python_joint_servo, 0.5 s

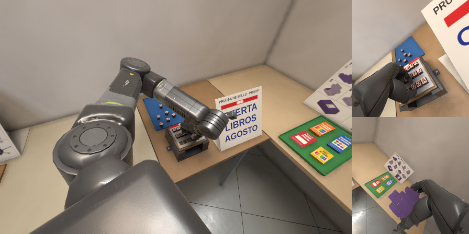R joints 133 21 -81 43 -94 101 -159, 539 -217 646, 0 0 -100, 100 0 0, 96, tips 15 -12 123, 21 106 124, 4 106 125, -13 107 122, -28 104 102. L joints 78 59 -100 130 54 -112 151, 330 314 109, 0 0 -100, -20 -98 0, 10, tips 15 -30 124, 15 -65 125, 6 -45 63, -10 -43 56, -22 -41 51. Torso joints 382. Base. Head 52 47. Camera 41 64 624, 42 54 -73, 79 -61 0
right.servo_j([2.313, 0.368, -1.421, 0.742, -1.648, 1.760, -2.768])
right.gripper.move(0.096)
right.move_thumb(0.015, -0.012, 0.123)
right.move_index(0.021, 0.106, 0.124)
right.move_middle(0.004, 0.106, 0.125)
right.move_ring(-0.013, 0.107, 0.122)
right.move_little(-0.028, 0.104, 0.102)
left.servo_j([1.361, 1.022, -1.749, 2.273, 0.942, -1.947, 2.634])
left.gripper.move(0.010)
left.move_thumb(0.015, -0.030, 0.124)
left.move_index(0.015, -0.065, 0.125)
left.move_middle(0.006, -0.045, 0.063)
left.move_ring(-0.010, -0.043, 0.056)
left.move_little(-0.022, -0.041, 0.051)
torso.move(0.382)
base.move(0.000, 0.000, 0.000)
head.move(0.912, 0.812)

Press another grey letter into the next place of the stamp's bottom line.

right.servo_j([2.313, 0.369, -1.420, 0.745, -1.648, 1.760, -2.767])
left.servo_j([1.439, 1.451, -1.766, 2.276, 0.703, -1.468, 1.832])
left.gripper.move(0.014)
left.move_thumb(0.015, -0.026, 0.124)
left.move_index(0.014, -0.067, 0.125)
left.move_middle(0.006, -0.042, 0.072)
left.move_ring(-0.010, -0.040, 0.065)
left.move_little(-0.022, -0.040, 0.056)
